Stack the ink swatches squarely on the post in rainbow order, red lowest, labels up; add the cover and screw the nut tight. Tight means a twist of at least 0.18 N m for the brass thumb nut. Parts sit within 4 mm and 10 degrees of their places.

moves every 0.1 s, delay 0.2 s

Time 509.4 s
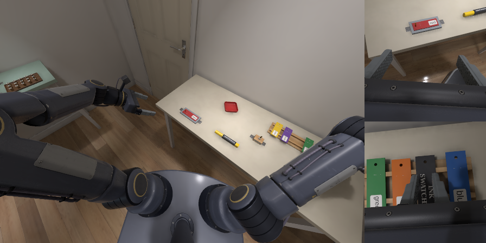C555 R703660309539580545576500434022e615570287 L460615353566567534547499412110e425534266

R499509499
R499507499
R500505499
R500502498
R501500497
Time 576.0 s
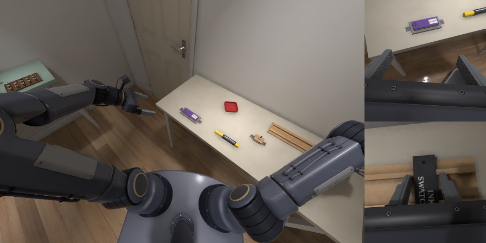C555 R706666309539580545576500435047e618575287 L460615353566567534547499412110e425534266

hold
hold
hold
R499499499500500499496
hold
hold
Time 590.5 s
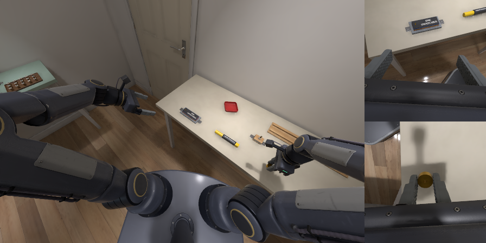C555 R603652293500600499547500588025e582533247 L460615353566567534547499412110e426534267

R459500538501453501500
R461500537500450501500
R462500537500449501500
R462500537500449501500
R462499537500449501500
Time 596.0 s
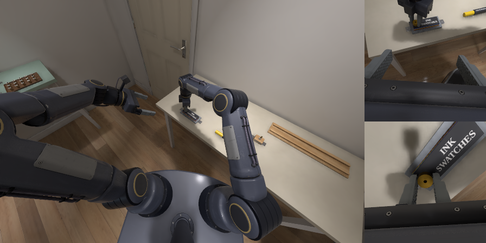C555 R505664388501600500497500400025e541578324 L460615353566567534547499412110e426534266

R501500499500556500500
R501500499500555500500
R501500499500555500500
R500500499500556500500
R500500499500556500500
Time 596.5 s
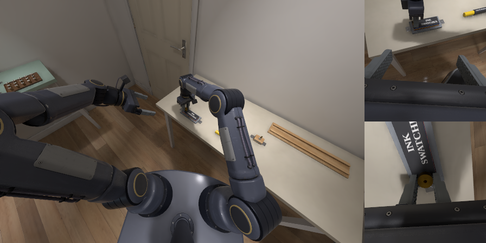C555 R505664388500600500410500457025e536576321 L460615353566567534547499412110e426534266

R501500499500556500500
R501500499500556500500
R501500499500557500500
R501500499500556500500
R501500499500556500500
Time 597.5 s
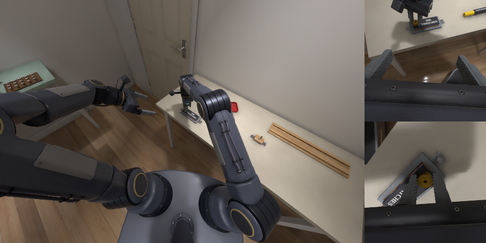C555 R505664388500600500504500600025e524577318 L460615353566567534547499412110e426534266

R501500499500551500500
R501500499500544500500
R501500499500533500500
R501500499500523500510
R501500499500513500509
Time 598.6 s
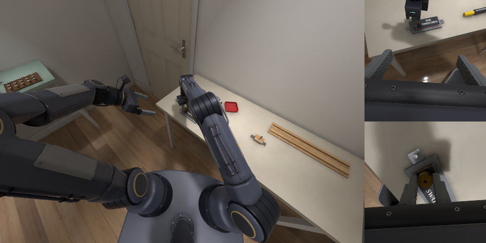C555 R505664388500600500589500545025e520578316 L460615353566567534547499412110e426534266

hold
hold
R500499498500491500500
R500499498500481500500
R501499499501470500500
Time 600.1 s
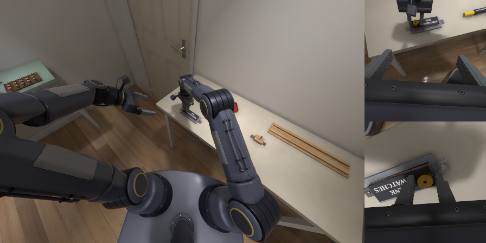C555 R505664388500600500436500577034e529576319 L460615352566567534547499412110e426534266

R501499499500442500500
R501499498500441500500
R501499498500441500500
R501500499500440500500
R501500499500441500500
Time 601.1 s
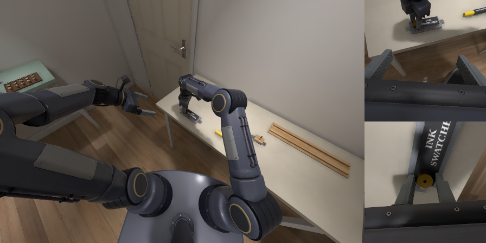C555 R505664388500600500483500401034e541578324 L460615352566567534547499412110e426534266

R501499499500440500500
R501499499500442500500
R501499499500442500500
R501499499500442500500
R501499499500442500500
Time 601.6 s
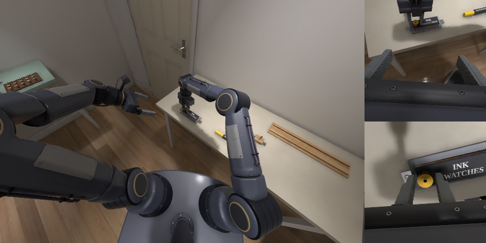C555 R505664388500600500572500431034e545580325 L460615352566567534547499412110e426534266

R501500499500447501500
R501500499500454501500
R501499499500466500500
R500499499500475500487
R500499499501486500500
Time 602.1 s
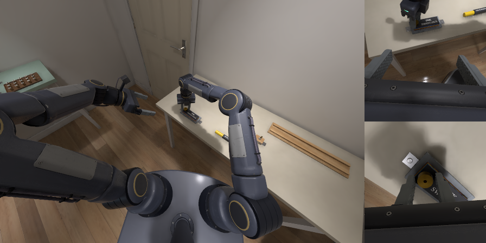C555 R505664388500600500597500523034e549583327 L460615352566567534547499412110e426534266

hold
hold
hold
hold
hold
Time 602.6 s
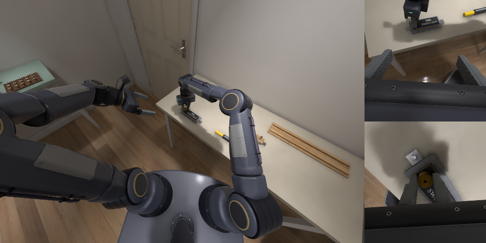C555 R505664388500600500594500535025e549583327 L460615352566567534547499412110e426534266

R501500499500500500495
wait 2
R501500499500509500500
R501500499500519500500
R501500498500530500500
R501500498500540500500
R501500499500549500500
R501500499500556500500
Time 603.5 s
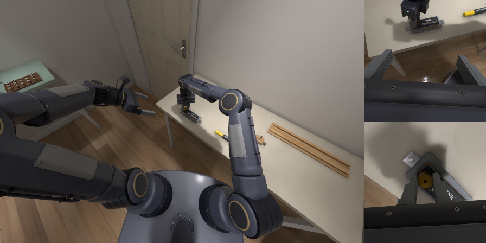C555 R505664388500600500600500510024e548583326 L460615353566567534547499412110e426534266

R501500499500558500500
R501500499500559500500
R500500499500558500500
R500500499500559500500
R500500499500560500500
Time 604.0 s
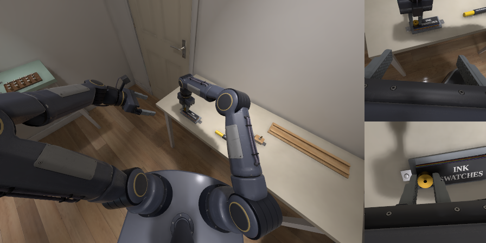C555 R505664388500600500554500416024e543580325 L460615353566567534547499412110e426534266

R501500499501560500500
R501500499501559500500
R501500499500560500500
R500500499500558500500
R500500499500556500500
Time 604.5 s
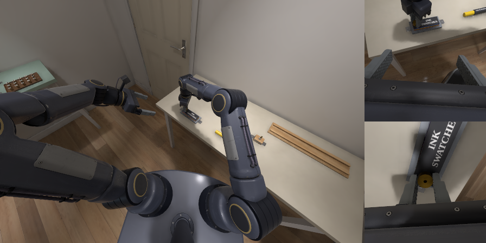C555 R505664388500600500459500409025e540577323 L460615353566567534547499412110e426534266

R500500499500543500500
R501500499500528500500
R501500499500521500500
R501500499500519500500
R501500499500519500500
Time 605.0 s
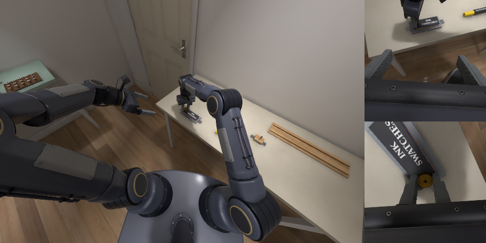C555 R505664388500600500403500474024e535576321 L460615353566567534547499412110e426534266

R501500499500522500500
R501500499500535500500
R501500499500550500500
R501500499500558500500
R501500499500559500500
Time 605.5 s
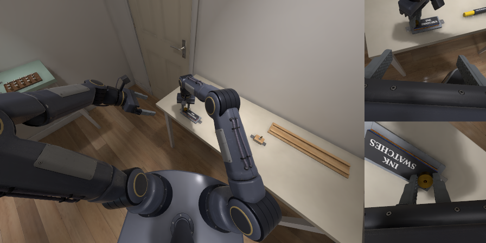C555 R505664388500600500401500515024e533576321 L460615353566567534547499412110e426534266

R501500499500560500500
R501500498500558500500
R501500498500559500500
R501500499500558500500
R500500499500559500500
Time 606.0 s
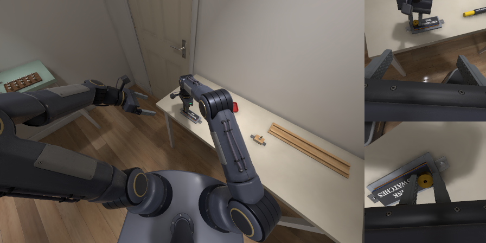C555 R505664388500600500477500597025e526576318 L460615353566567534547499412110e426534266

R500500499500558500500
R500500499500553500500
R501500499500545500500
R501500499500535500500
R501500499500525500510
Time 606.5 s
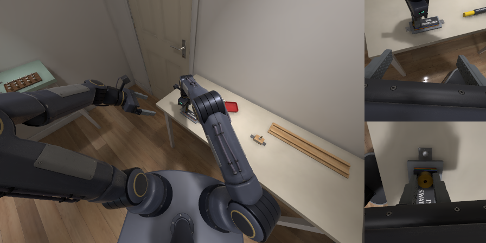C555 R505664388500600500565500576024e521577317 L460615353566567534547499412110e426534266

R500500499500514500500
hold
hold
hold
R501498499
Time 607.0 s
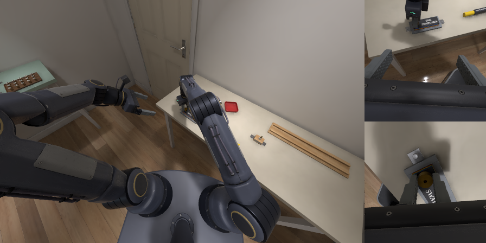C555 R505664388500600500589500545025e519578316 L460615353566567534547499412110e426534266

hold
hold
hold
R501499499500491500500
R501499499500481500500
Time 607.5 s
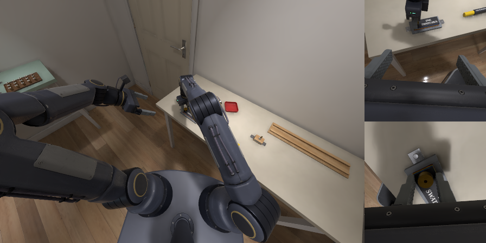C555 R505664388500600500589500546034e519578316 L460615352566567534547499412110e426534266

R501499499500470500500
R501499499500460500500
R501499499500451500500
R501500499500444500500
R501500499500442501500
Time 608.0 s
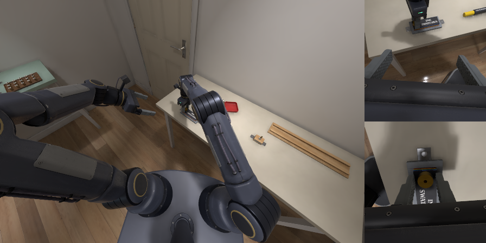C555 R505664388500600500547500588034e523577317 L460615352566567534547499412110e426534266

R501499498500441501500
R501499498500441500500
R501499499500441500500
R500499499500441500500
R501499499500442500500
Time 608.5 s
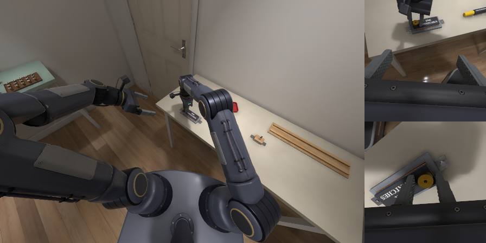C555 R505664388500600500444500583035e529576319 L460615352566567534547499412110e426534266

R501499499500441500500
R501499499500441500500
R500499499500442500500
R501500498500441500500
R501499499500441500500
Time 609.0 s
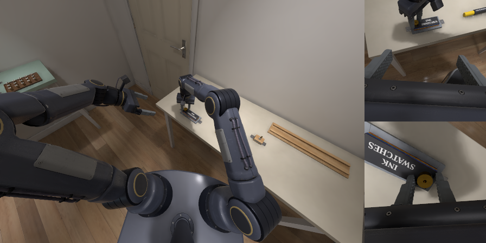C555 R505664388500600500401500490035e534576321 L460615352566567534547499412110e426534266

R501499499500440500500
R501499499500440500500
R501500499500441500500
R501500499500441500500
R501500498500442500500
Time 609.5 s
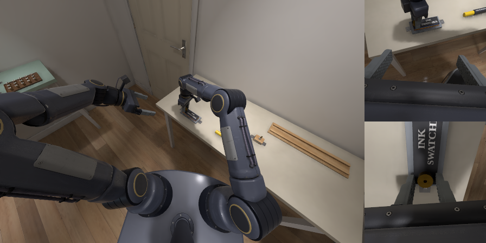C555 R505664388500600500453500412035e539577323 L460615352566567534547499412110e426534266

R500499498500442500500
R500499499500441500500
R501499499500441500500
R501499499500441500500
R501499499500442500500
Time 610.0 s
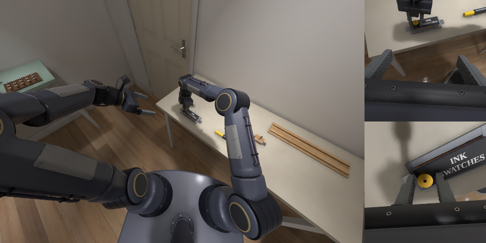C555 R505664388500600500565500424035e545580325 L460615352566567534547499412110e426534266

R501499499500442500500
R501499499500447500500
R501499499500454500500
R501500499500465500500
R501500499500476501486
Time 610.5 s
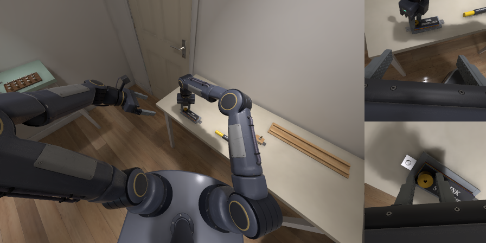C555 R505664388500600500600500505034e548583326 L460615352566567534547499412110e426534266

R500499499500488501500
R500499499500496500500
hold
hold
R501499499
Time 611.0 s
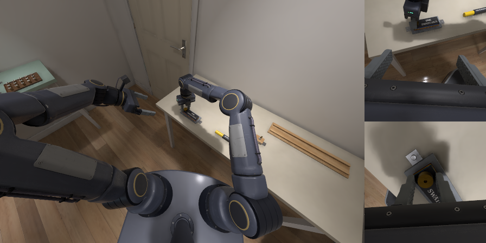C555 R505665388500600500594500535028e549584327 L460615352566567534547499412110e426534266

hold
R501499499500500500495
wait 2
R501499499501508500500
R501499499501518500500
R501499498500530500500
R500499498500540500500
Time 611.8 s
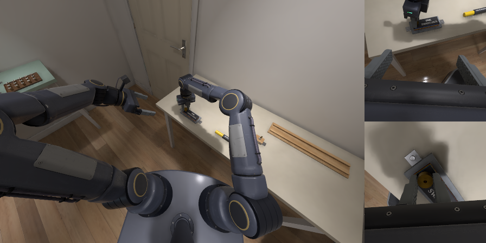C555 R505665388500600500597500523025e549583327 L460615352566567534547499412110e426534266

R501499499500550500500
R501499499500555500500
R501499499500557500500
R501499499500559500500
R501499499500560500500
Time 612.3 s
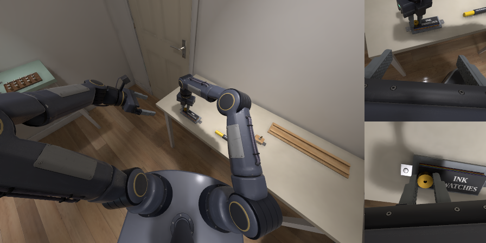C555 R505665388500600500584500446025e546581326 L460615352566567534547499412110e426534266

R500499499500560500500
R500499499500558500500
R500499499500559500500
R501499499500560500500
R501499499500558500500
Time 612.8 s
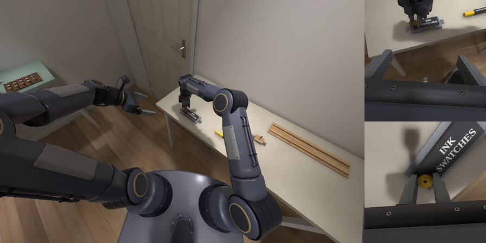C555 R505665388500600500491500400025e542579324 L460615352566567534547499412110e426534266

R501499499500559500500
R501499498500559500500
R501499498500559500500
R501499498500559500500
R501499499500560500500
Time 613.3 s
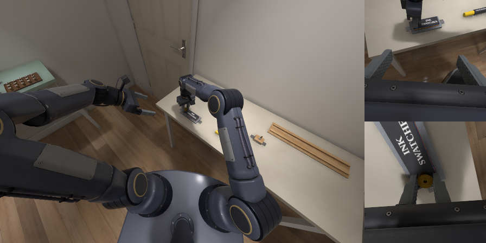C555 R505665388500600500408500461025e536577322 L460615352566567534547499412110e426534266

R500499499500555500500
R500499499500543500500
R501499499500529500500
R501499499500521500500
R501499499500519500500
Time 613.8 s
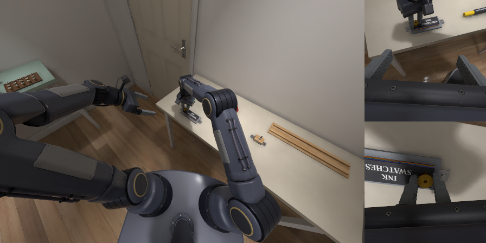C555 R505665388500600500414500551025e531576320 L460615352566567534547499412110e426534266

R501499499500519500500
R501499499500522500500
R501499498500535500500
R501499498500550500500
R500499499500557500500
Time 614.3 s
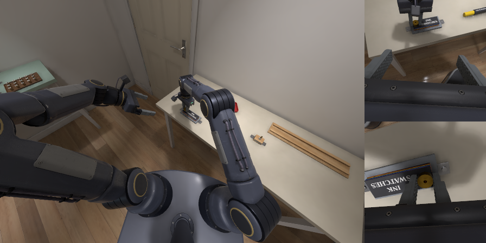C555 R505665388500600500441500581025e529576319 L460615352566567534547499412110e426534266

R501499499500558500500
R501499499500558500500
R501499499500558500500
R500499499500553500500
R501499499500546500500
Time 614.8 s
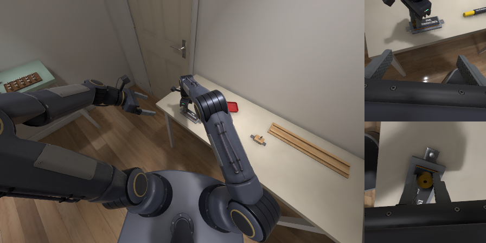C555 R505665388500600500540500592025e524577317 L460615352566567534547499412110e426534266

R501499499500534500500
R501499498500524500510
R500499498500513500509
R501499499
hold
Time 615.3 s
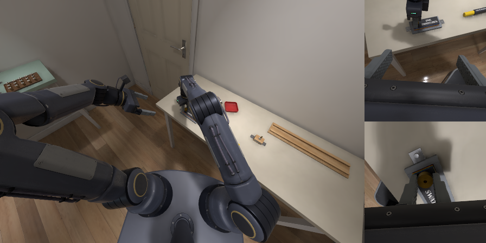C555 R505665388500600500588500547025e520578316 L460615352566567534547499412110e426534266

hold
hold
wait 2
R501499499501492500500
R501499499501482500500
R501499499500470500500
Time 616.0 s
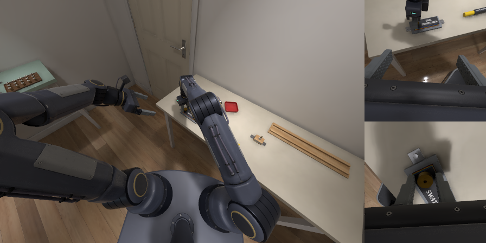C555 R505665388500600500588500547034e520578316 L460615352566567534547499412110e426534266

R501499499500460500500
R501499499500450500500
R501499498500444500500
R501500499500442500500
R500499499500441500500
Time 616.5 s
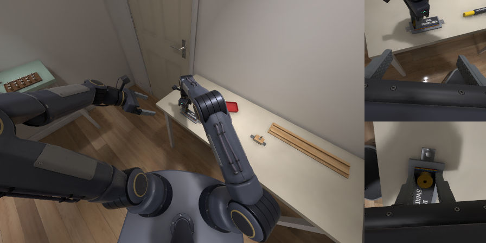C555 R505665388500600500527500596034e524576317 L460615352566567534547499412110e426534266

R501499499500440500500
R501499499500440500500
R501499499500441500500
R501499499500441500500
R501499498500442500500
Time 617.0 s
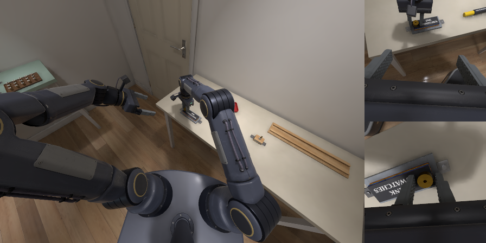C555 R505665388500600500427500569034e530576320 L460615352566567534547499412110e426534266

R501499498500442500500
R500499499500441500500
R501500499500442500500
R500500499500440500500
R501499499500442500500
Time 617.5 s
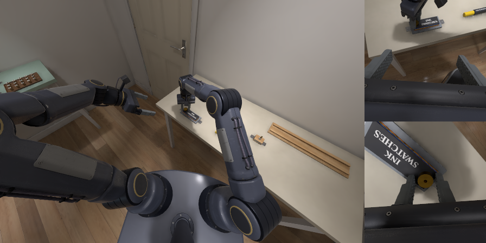C555 R505665388500600500402500479034e535576321 L460615352566567534547499412110e426534266

R501499499500441500500
R501499499500441500500
R500499499500440500500
R501500499500441500500
R501500499500441500500
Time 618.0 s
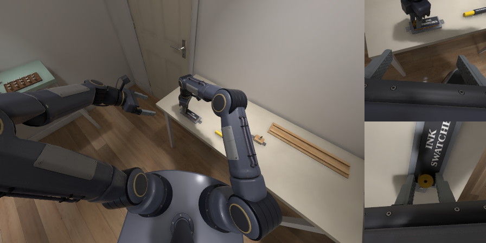C555 R505665388500600500483500401034e541578324 L460615352566567534547499412110e426534266

R501499498500440500500
R500499499500440500500
R501499499500440500500
R501499499500441500500
R501499499500442500500
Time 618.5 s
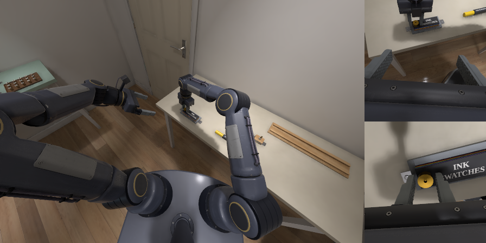C555 R505665388500600500573500431034e545581325 L460615352566567534547499412110e426534266

R501499499500447500500
R501499499500455501500
R501499499500465501500
R501500499500476500487
R500500498500487500500
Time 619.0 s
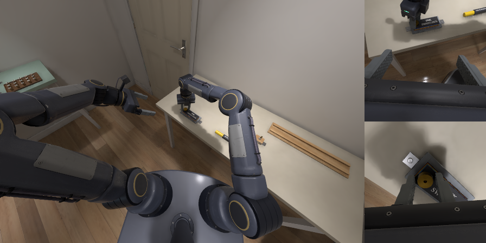C555 R505665388500600500598500519034e548583327 L460615352566567534547499412110e426534266

hold
hold
hold
hold
R501498499501500500495
hold
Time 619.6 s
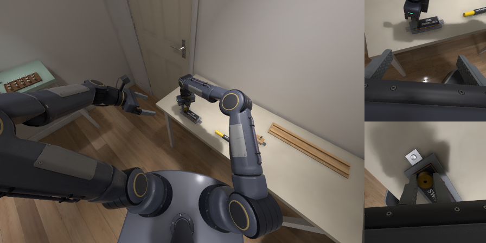C555 R505665388500600500594500535025e549584327 L460615352566567534547499412110e426534266

hold
hold
R501499499500509500500
R500499499500519500500
R500499499500530500500
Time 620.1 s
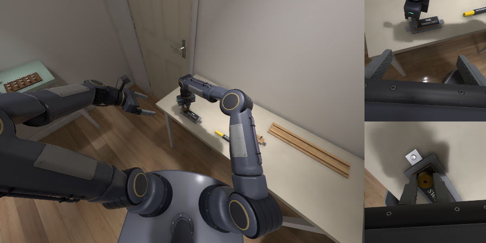C555 R505665388500600500595500531025e549583327 L460615352566567534547499412110e426534266

R500499499500540500500
R501499499500549500500
R501499499500556500500
R501499499500558500500
R501499499500560500500
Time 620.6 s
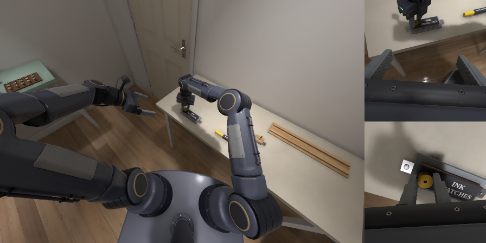C555 R505665388500600500594500466025e547582326 L460615352566567534547499412110e426534266

R501499499500558500500
R501499499500558500500
R501499498500560500500
R501499498500559500500
R501499499500560500500
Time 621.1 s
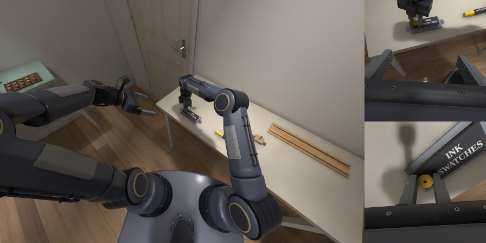C555 R505665388500600500514500401025e543579324 L460615352566567534547499412110e426534266

R500499499500560500500
R500499498500558500500
R501499498500559500500
R501499499499559500500
R501499499499558500500
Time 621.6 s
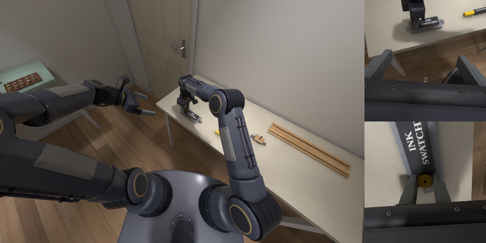C555 R505665388500600500413500451025e536576322 L460615352566567534547499412110e426534266

R501499499500558500500
R501499499500560500500
R501499499500559500500
R501499499500557500500
R500499498500544500500
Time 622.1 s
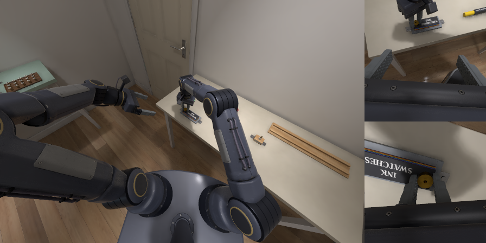C555 R505665388500600500415500553025e531576320 L460615352566567534547499412110e426534266

R500499498500529500500
R501499499500521500500
R501499499500519500500
R501499499500519500500
R501499499500522500500
